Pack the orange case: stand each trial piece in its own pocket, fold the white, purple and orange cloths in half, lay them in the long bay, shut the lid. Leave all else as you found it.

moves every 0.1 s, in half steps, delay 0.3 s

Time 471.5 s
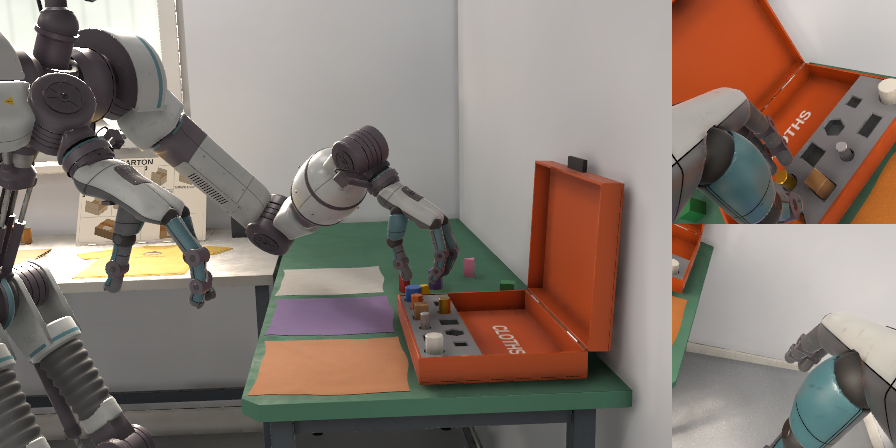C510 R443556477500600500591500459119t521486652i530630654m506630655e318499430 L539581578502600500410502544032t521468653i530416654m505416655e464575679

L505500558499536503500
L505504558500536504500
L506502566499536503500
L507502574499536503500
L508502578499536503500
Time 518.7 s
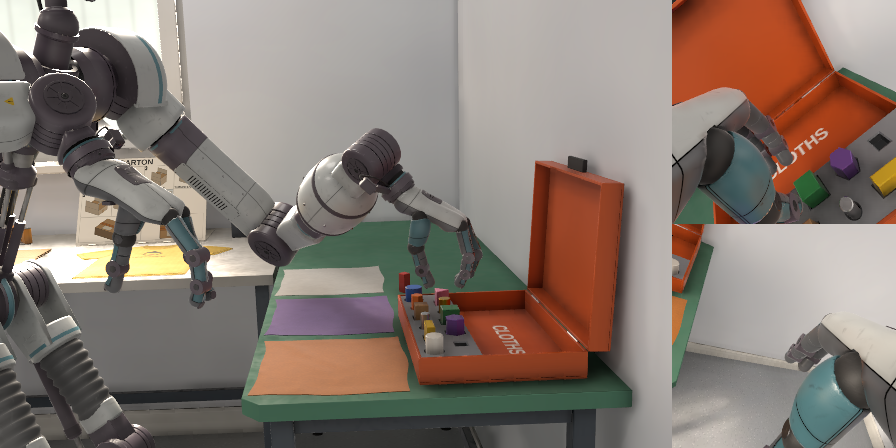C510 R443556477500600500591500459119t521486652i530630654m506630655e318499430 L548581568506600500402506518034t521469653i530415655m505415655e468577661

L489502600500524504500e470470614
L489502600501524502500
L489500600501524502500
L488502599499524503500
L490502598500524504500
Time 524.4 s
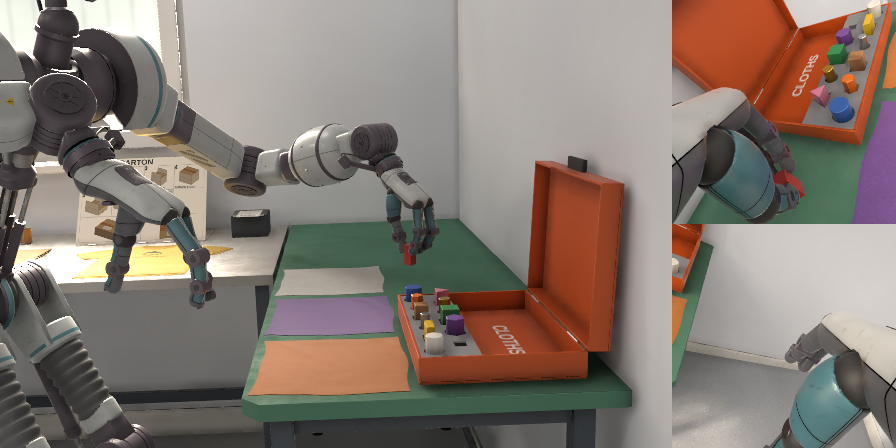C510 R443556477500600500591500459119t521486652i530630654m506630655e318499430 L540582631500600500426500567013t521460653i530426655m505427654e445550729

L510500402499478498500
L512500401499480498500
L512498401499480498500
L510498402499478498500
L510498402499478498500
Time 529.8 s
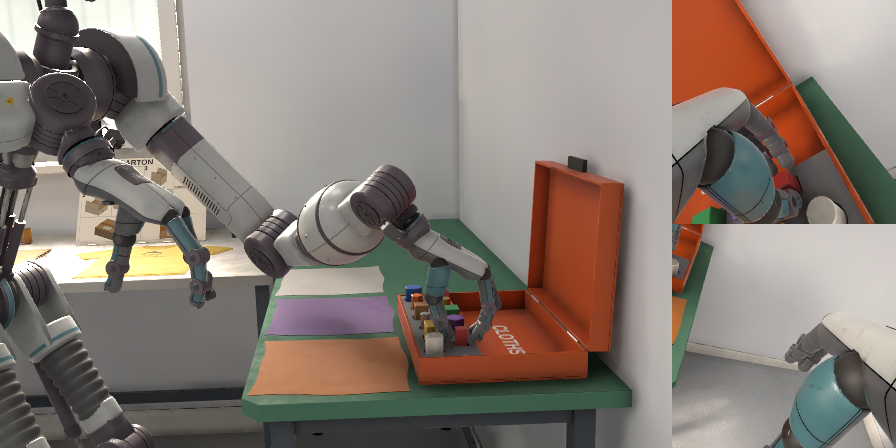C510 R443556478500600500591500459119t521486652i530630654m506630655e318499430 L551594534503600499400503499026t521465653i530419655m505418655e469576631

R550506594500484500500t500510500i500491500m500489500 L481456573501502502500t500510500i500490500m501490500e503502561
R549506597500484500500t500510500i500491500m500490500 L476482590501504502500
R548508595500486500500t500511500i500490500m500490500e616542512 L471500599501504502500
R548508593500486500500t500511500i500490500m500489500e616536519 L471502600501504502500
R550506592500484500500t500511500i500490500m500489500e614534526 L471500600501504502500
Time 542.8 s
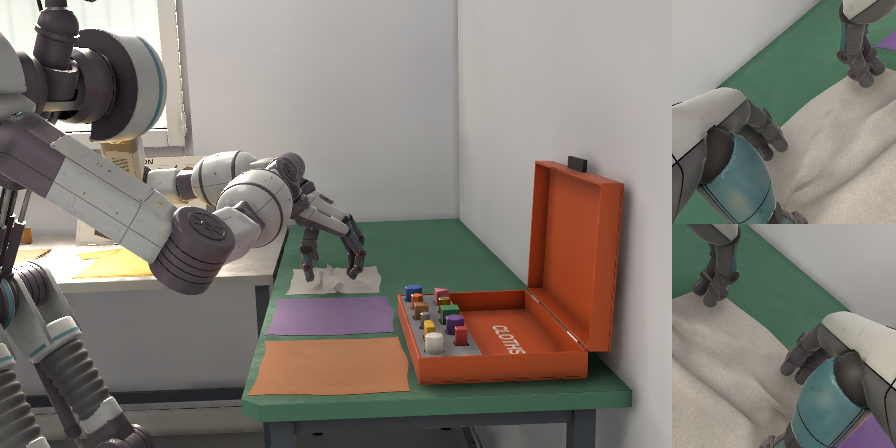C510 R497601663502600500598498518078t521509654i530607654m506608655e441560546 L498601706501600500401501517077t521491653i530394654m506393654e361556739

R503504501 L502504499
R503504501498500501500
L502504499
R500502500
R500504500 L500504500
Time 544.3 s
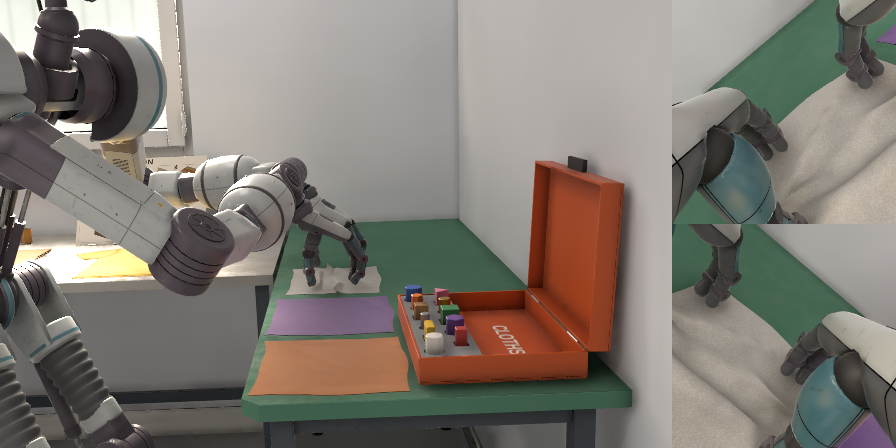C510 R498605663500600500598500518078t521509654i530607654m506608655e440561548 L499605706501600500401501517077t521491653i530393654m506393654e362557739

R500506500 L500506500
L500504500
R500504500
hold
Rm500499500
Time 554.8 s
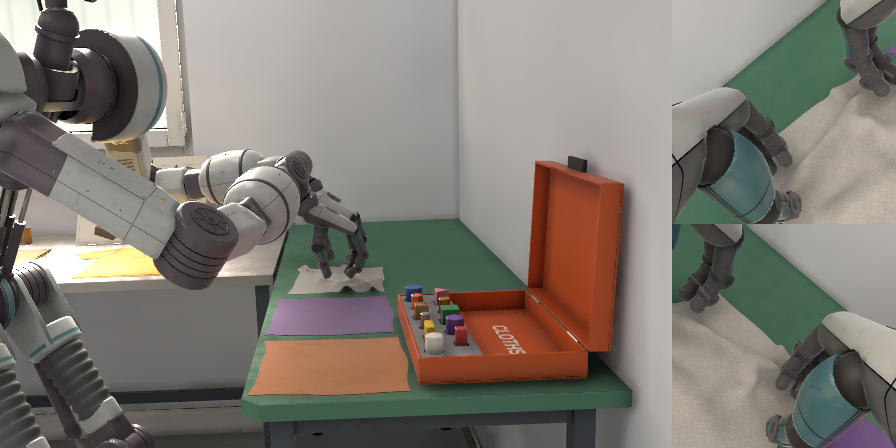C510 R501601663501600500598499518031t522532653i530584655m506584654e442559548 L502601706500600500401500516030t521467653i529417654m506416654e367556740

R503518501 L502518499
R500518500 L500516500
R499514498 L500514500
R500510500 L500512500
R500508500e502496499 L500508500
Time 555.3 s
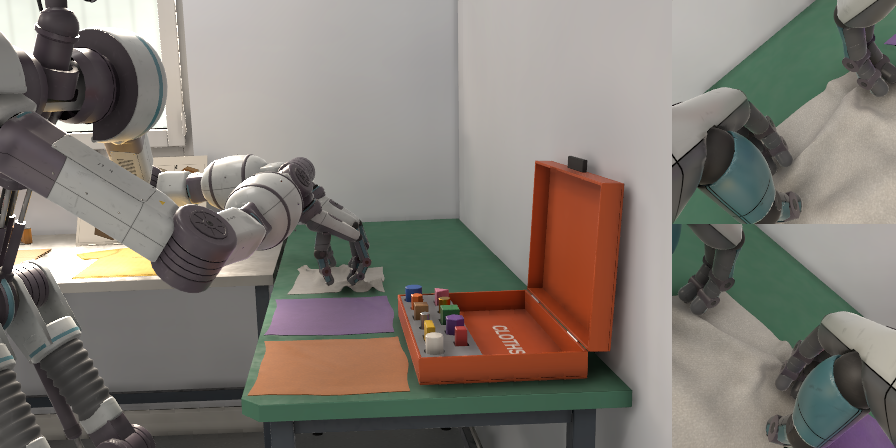C510 R503605664500600500598500518031t522532653i530584655m506584654e441560549 L503605706499600500401499516031t521468653i529417654m506416654e368558740

R500506500
L500504500
hold
R500506500t499500500
hold
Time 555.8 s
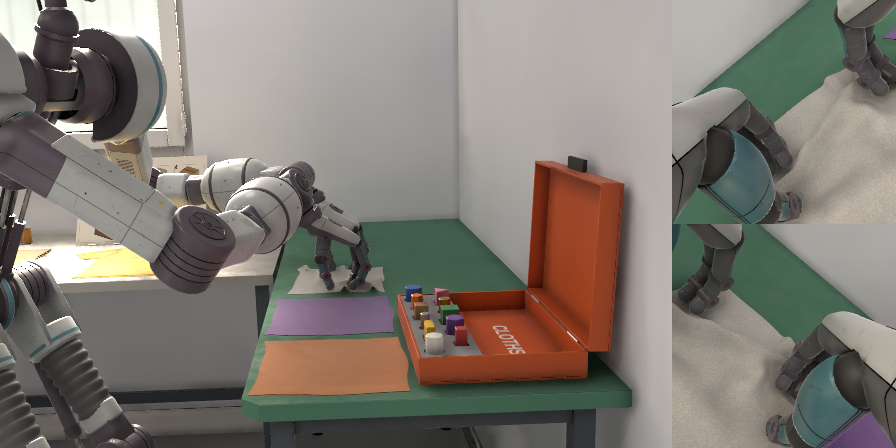C510 R503608663500600500598500518031t522532653i530584655m506584654e441560549 L503608706500600500401500516031t521468653i529417654m506416654e368558739

Li501499501
Rt500502500i500498500 Lt500498500i501500500m500501500
Rt500505500i500495500m500496501 Lt500495500i500504500m500505500
Li500505500
Rt500506500i500497500m500495500 Lt500495500m500505500
Rt500505500i500499500m500494500 Lt500495500i500506500m500505500
Rt500505500m500494500 Lt500496500i500506500m500505500
Rt500505500m500495500 Lt500495500i500502500m500505500
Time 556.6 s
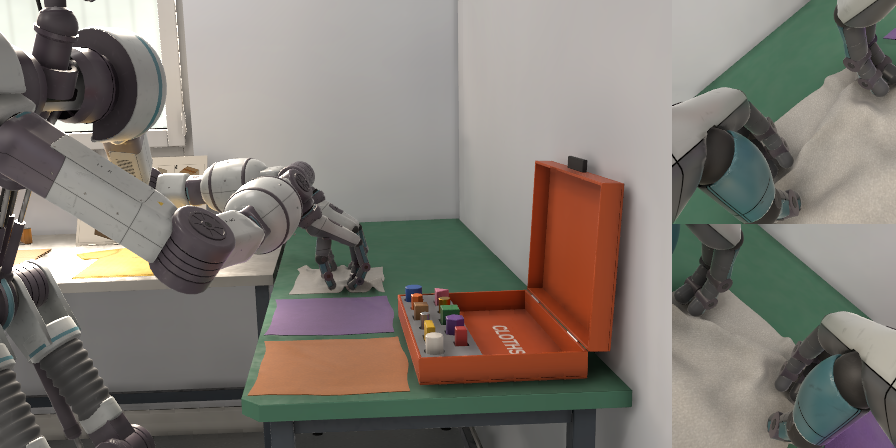C510 R503607663500600500598499518023t522537653i530582655m506580655e440560548 L503607706500600500401500516023t521464653i530419655m506421654e368558739

Rt500506499i500499499m500494499 Lt500495500i500501499m500505500
Rt500506499m500493499 Lt500495500m500505500
Rm500499499 Lt500495500m500505500
Rt500504500 Lt500495500m500505500
Rt500504500 Lt500495500m500505500
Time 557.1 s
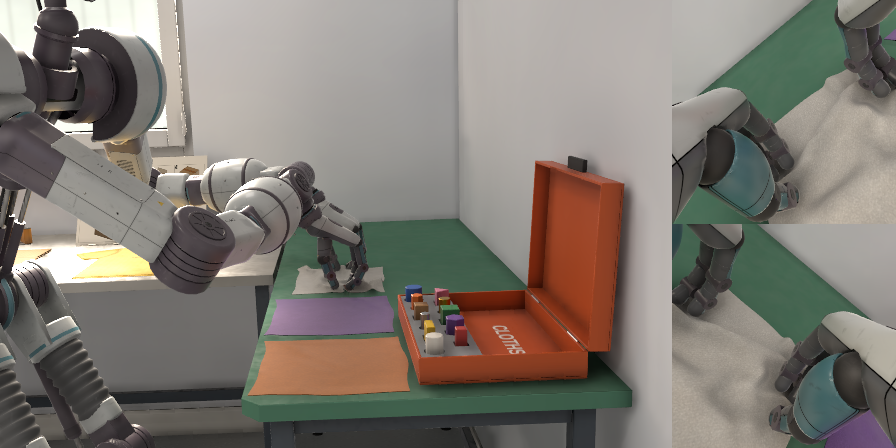C510 R503608663500600500598500518014t522543653i530582655m506574655e440560548 L503607706500600500401500516013t522457653i530420655m506428655e368558739

Rt500505500i500501500 Lt500494500m500506500
Rt500506499 Lt500494499m500505500
Rt500506499 Lt500493499m500505500
Rt500507499 Lt500495498i500502499m500502499
Ri500501500 L501506502t500490497i500505499m501503498
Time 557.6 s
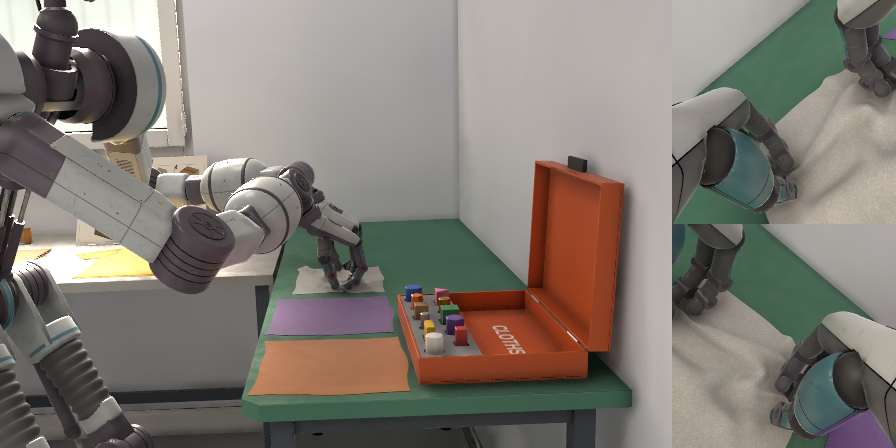C510 R502607663500600500598500518011t521546654i530582654m506574654e440560549 L503607706500600500401500516003t522452654i530421655m505436655e367558739

Rt500508499 L501506502500500500500t501486495i500507498m501504497
Rt500506498i500499500m500499500 Lt501486496i500507499m501505498
Rt501510496i500496499m500498499
Rt501513495i500493499m500497499 Lt500487496i500504499
Rt501512496i500494499m500497499
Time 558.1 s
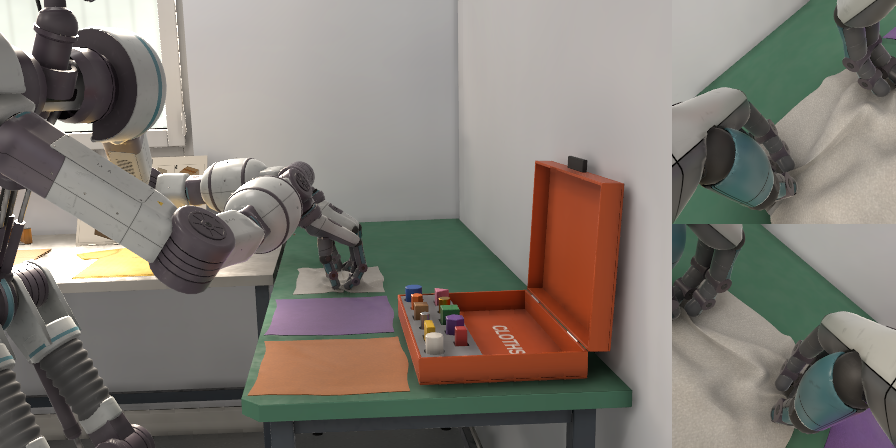C510 R502607664499600500598501518008t521549654i530583654m506574654e441560549 L503608706500600500401500516000t522449653i530426654m506436655e367558739

Ri500495499
hold
Rm500497499
hold
hold
R500496500 L500498500
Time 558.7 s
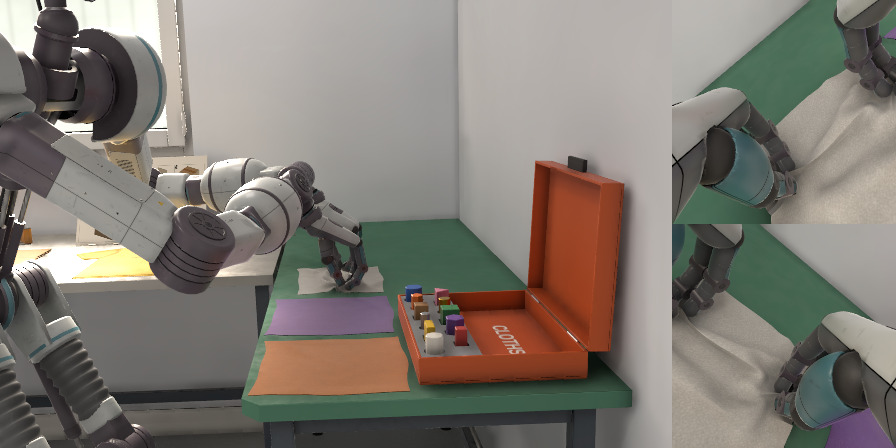C510 R503608663500600500598500518000t522559651i530578654m506573654e440561549 L503608706500600500401500516000t522448654i530426654m506436655e367558739

R500490500 L500492500
R500484500 L500486500m500506497
R498482501 L500482500
R498482501 L500482500
R500484500 L500484500
R502486499 L500484500
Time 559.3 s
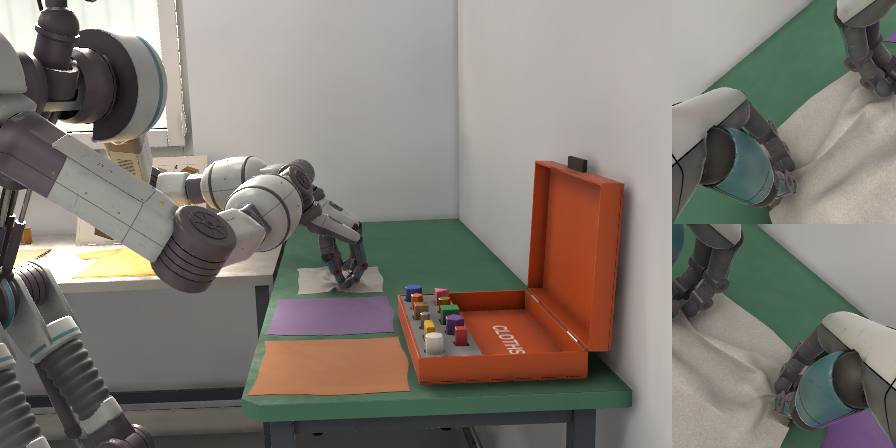C510 R503605663500600500598500518000t522559651i530578654m506572654e441560548 L503606706500600500401500516000t523447653i530426654m506436655e367558740

R500484500 L500484500
R500484500 L500484500
R500484500 L500486500
L500490500
hold
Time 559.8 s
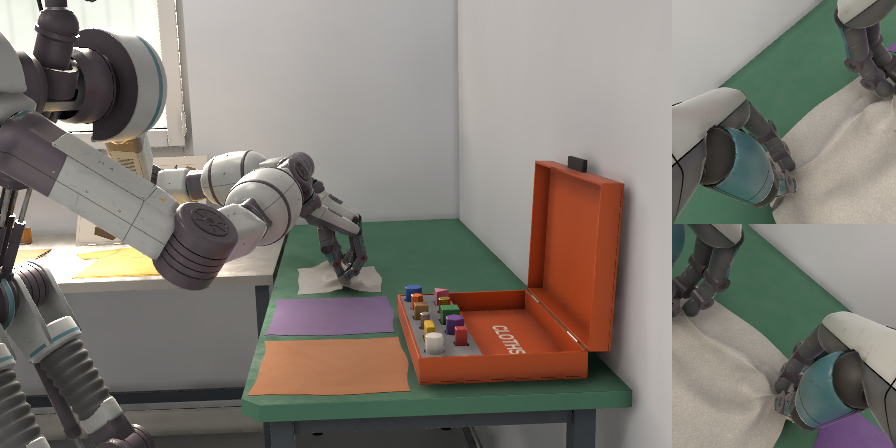C510 R503601663500600500598500518000t522559651i530578654m506572654e442559549 L503601706500600500401500516000t523447653i530426654m505436655e368556741

hold
L500502500
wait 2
R500498500 L500498500
R500492500 L500492500
R501484502e508488499 L500484500
R501476502 L502476499
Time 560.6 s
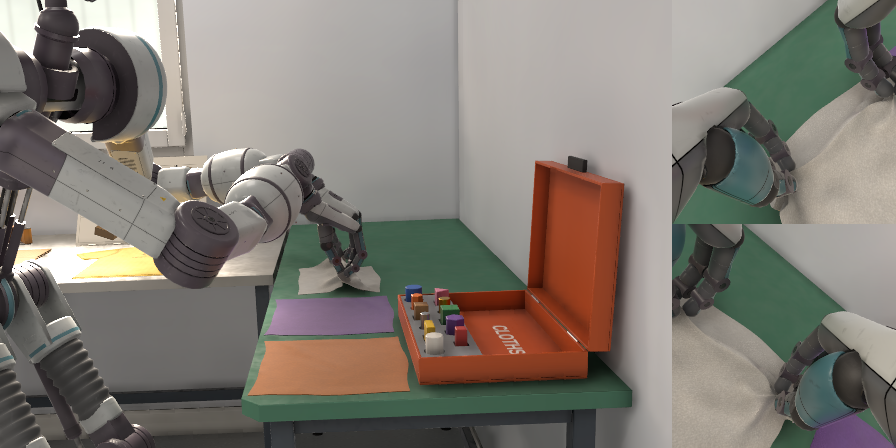C510 R503599663500600500598500518000t522559651i530578654m506572654e442558549 L503599706500600500401500516000t523447653i530426654m505436655e368556741

R503472501 L502472499
R502470499 L503470501
R502468499 L501470502
R502468499e511482502 L502468499
R501470502e522466496 L502468499
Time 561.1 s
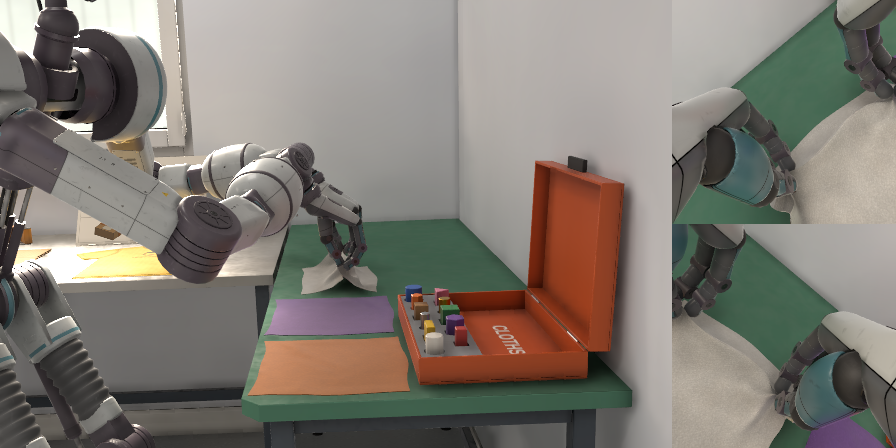C510 R503595664500600500598500518000t522559651i530578654m506572654e444556549 L503595706500600500401500516000t523447653i530426654m505436655e369555742

R501470502e529454491 L502468499
R502470499e522462496 L502468499
R502468499e513476500 L502470499
R502468499e510482503 L503470501
R503470501e516468498 L503468501
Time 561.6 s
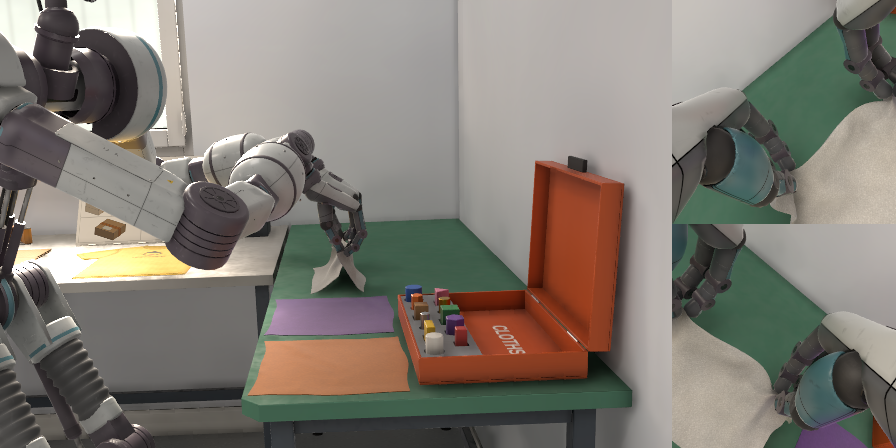C510 R503587664500600500598500518000t522559651i530578654m506572654e448549548 L504586706500600500401500516000t523447653i530426654m505436655e371552744

R503468501e524452495 L502468499
R501468502e520458497 L502468499
R500470500e513474500 L502470499
R500476500e511478500 L500476500
R500484500e510476498 L500484500
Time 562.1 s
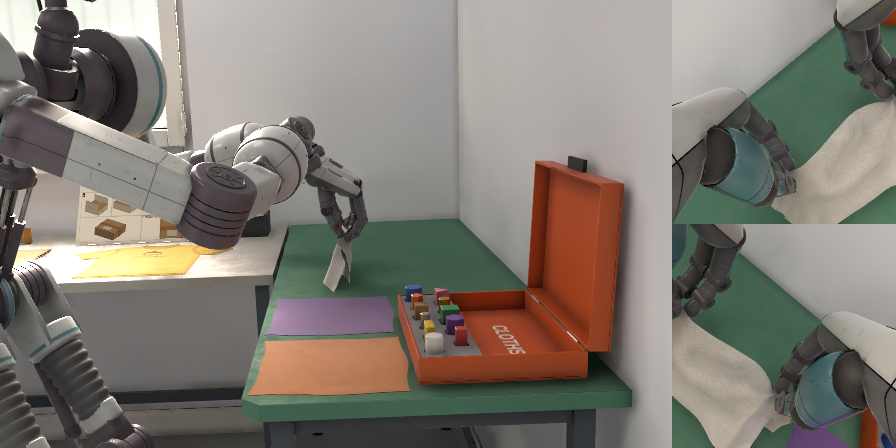C510 R504578664500600500598500518000t522559651i530578654m506572654e452540547 L504578706500600500401500516000t523447653i530426654m505436655e374550746

Re506482500
hold
hold
hold
hold
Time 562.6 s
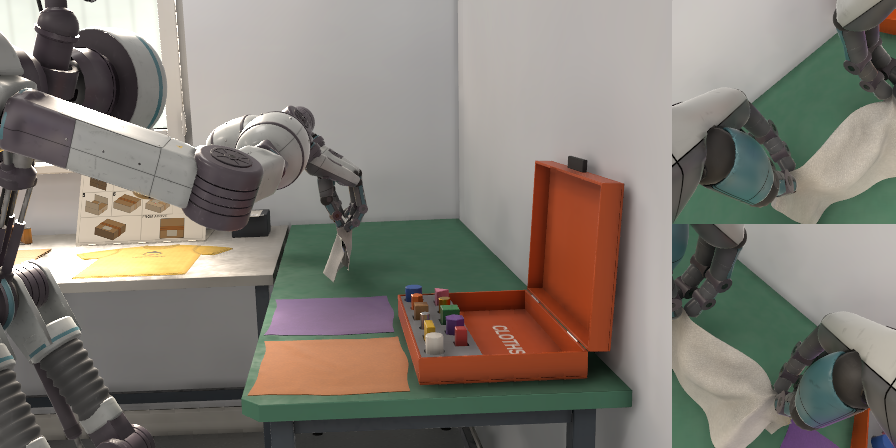C510 R504573664500600500598500518000t522559651i530578654m506572654e455534546 L504573706500600500401500516000t523447653i530426654m505436655e375548747

hold
hold
hold
hold
hold
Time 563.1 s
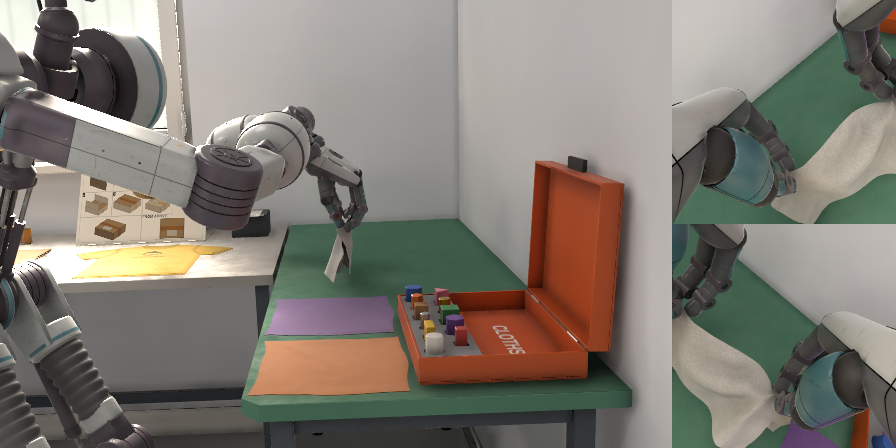C510 R504573664500600500598500518000t522559651i530578654m506572654e455534546 L504573706500600500401500516000t523447653i530426654m505436655e375548747

hold
hold
hold
hold
hold
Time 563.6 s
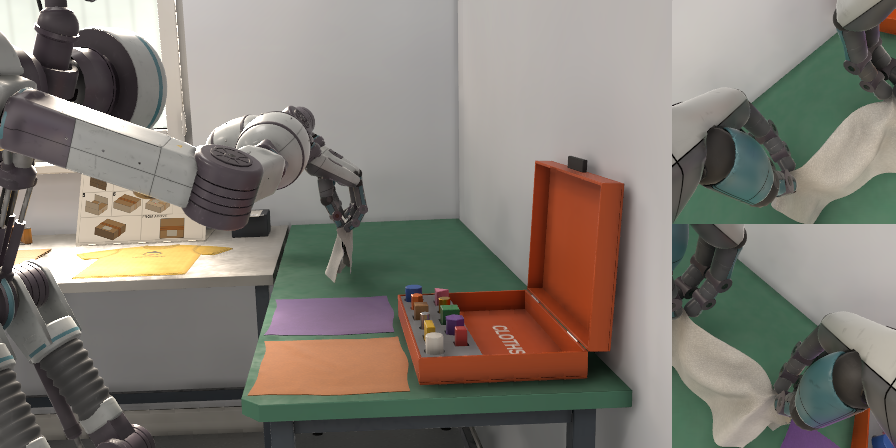C510 R504573664500600500598500518000t522559651i530578654m506572654e455534546 L504573706500600500401500516000t523447653i530426654m505436655e375548747

hold
hold
hold
hold
hold
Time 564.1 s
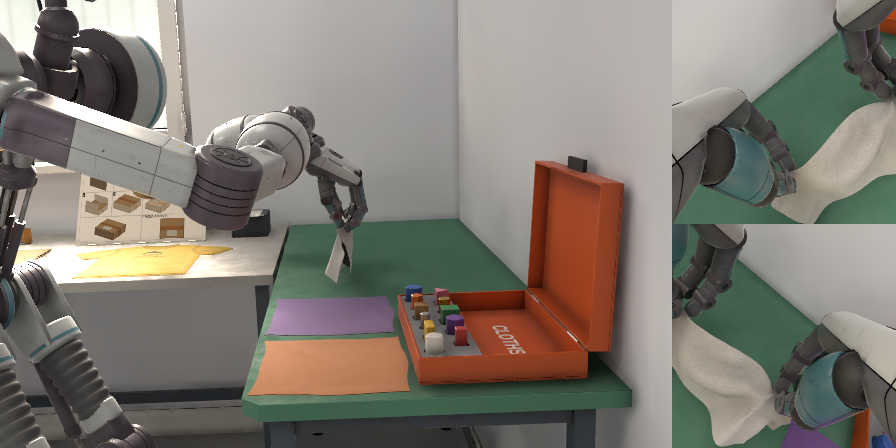C510 R504573664500600500598500518000t522559651i530578654m506572654e455534546 L504573706500600500401500516000t523447653i530426654m505436655e375548747

hold
hold
R504494488499500498500 L505494490499500498500
R507488474 L509488478
R512480459500500496500e507480457 L512480463500500496500
R516476447e514454441 L514476452500500496500
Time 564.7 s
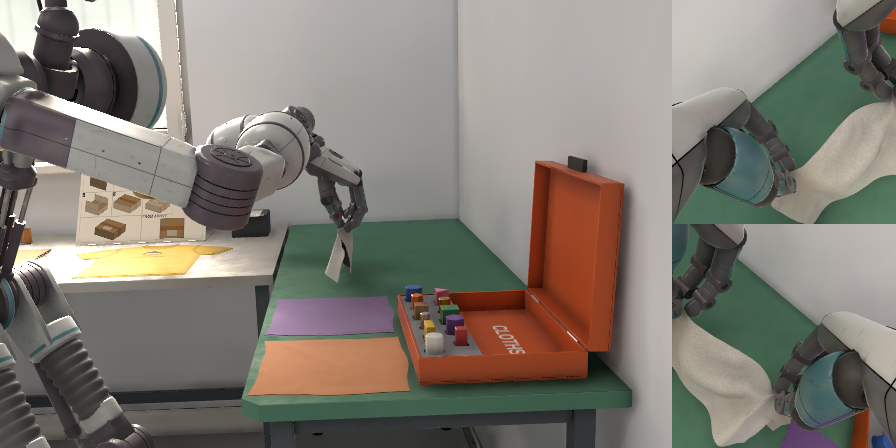C510 R504573664500600500598500518000t522559651i530578654m506572654e455534546 L504573706500600500401500516000t523447653i530426654m505436655e376549747

R518472440500500496500e511454434 L516472445499500496500
R520470435502500495500e503470433 L519470442498500494500
R520472433502500495500 L517472438500502494500
R520472433500500496500e494482434 L519470435500502494500
R517476432500500496500e500456432 L518474434498500494500
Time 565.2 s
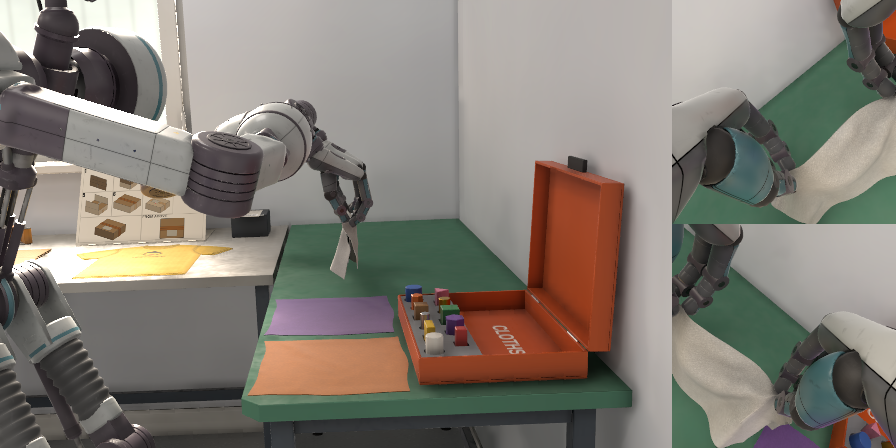C510 R507567653504600500598496518000t522559651i530578654m506572654e457527535 L508567696503600500401503516000t523447653i530426654m505436655e382548748

R518478429500500496500e499446428 L519476431498500494500
R516482430500500496500e490466429 L516480430498500494500
R516484430500500496500e484486434 L516484430498500494500
R515490426500500496500e479496433 L516488428498500494500
R515492426500500496500e477496432 L515490426500500494500
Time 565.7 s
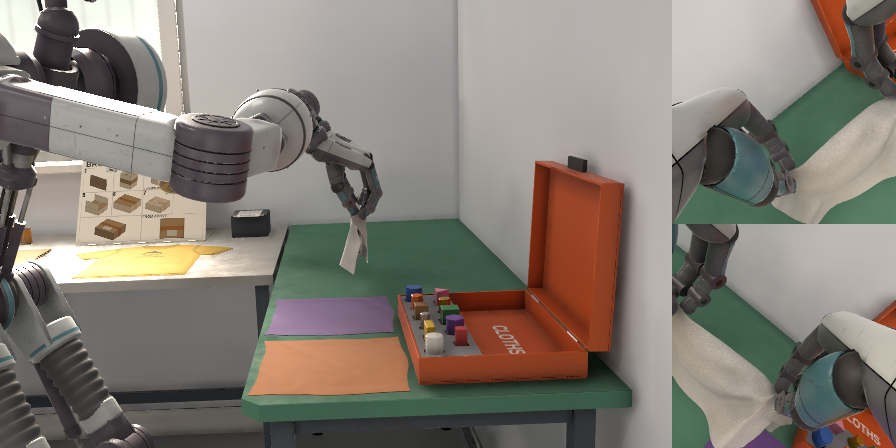C510 R512560635509600501598491518000t522559651i530578654m506572654e456518516 L513560678508600499402509517000t523447653i530426654m505436655e395545749

R513496427501500497500e473498433 L513494427
R513496427501500497500e471498434 L511496426499500496500
R511498427501500497500e467500435 L512498425498500494500
R511502426500500496500e465502436 L512500425498502494500
R512500425502500495500e462512439 L512498425498502494500
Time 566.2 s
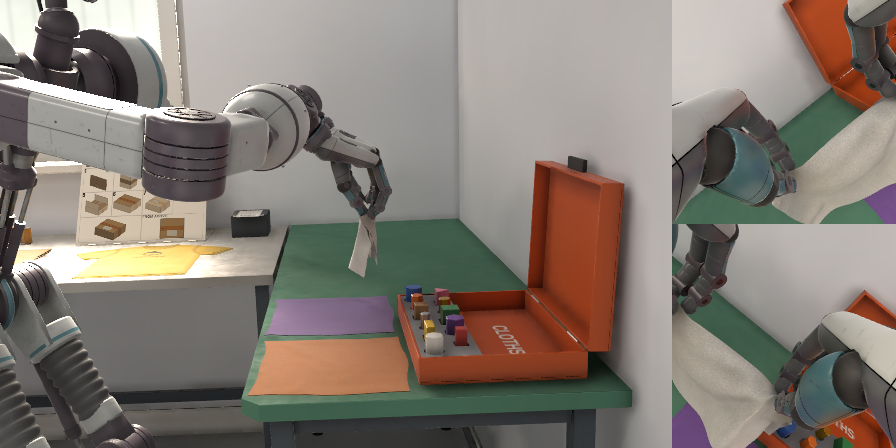C510 R516557613514599502597486518000t522559651i530578654m506572654e449516495 L517557657513599498402513516000t523447653i530426654m505436655e416536750

R511502427e460522445 L509500428
R509500443501500497500e467514459 L508500441499500496500
R506500459e478502470 L506500459e552456489
R503504469499500498500e482502475 L503502469e534506483
R506500470e482500475 L504500471497500499500e525546476
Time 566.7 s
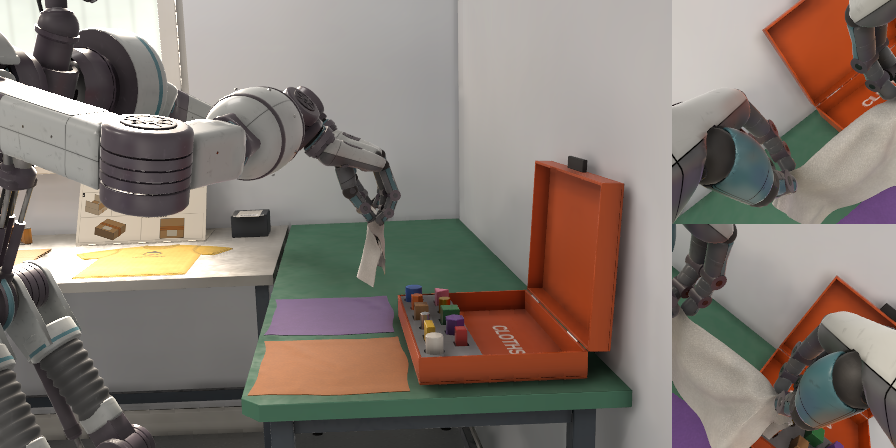C510 R519557596517599503597483518000t522559651i530578654m506572654e441519482 L519557639517599497403517517000t523447653i530426654m505436655e434522749

R507498461501500497500e478498470 L507500461e525584459
R508502448501500497500e468500461 L508502448499500496500e534604442
R510502434500502496500e464498456 L510500434e542600431
R514500429502500495500e459496453 L511500427500500496500
R515502426502500495500 L515502426500500494500
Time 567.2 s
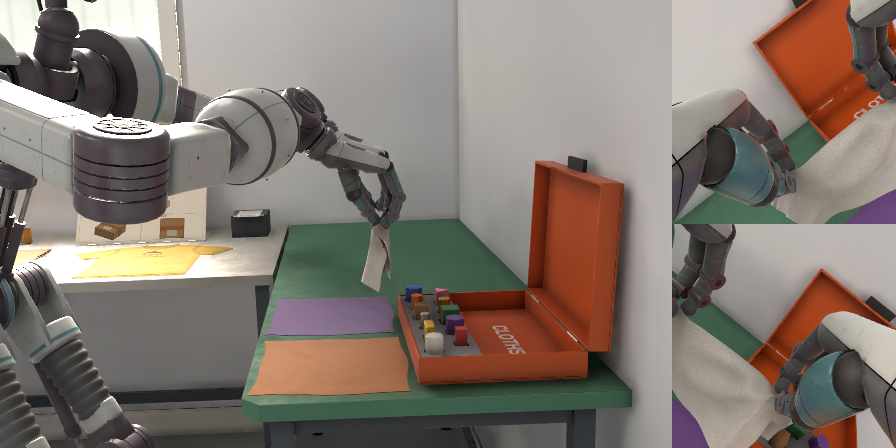C510 R520557586519598503596481518000t522559651i530578654m506572654e435519474 L521557630519598497403519516000t523447653i530426654m505436655e444525743

R518502427502500495500 L518504427500500494500
R521502430502500495500 L521502430500500494500
R528504432500500496500e466494466 L525504431500502494500
R532506432500500496500e470492471 L530506433
R536506435502500495500e471496474 L536508435498500494500
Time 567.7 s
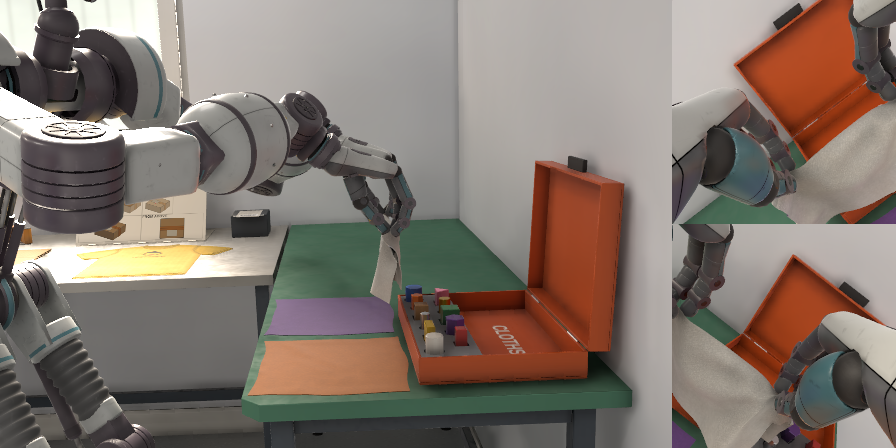C510 R524558567523597504596476518000t522560651i530578654m506572654e424519462 L525557611523597496404523516000t523447653i530426654m505436655e456548723

R537508439502500495500e475502479 L537508439497500493500
R535508444502500493500e479502484 L535508446500500494500
R532506454 L531504456500500494500
R523504466500500496500 L522504468
R514504480 L514504480
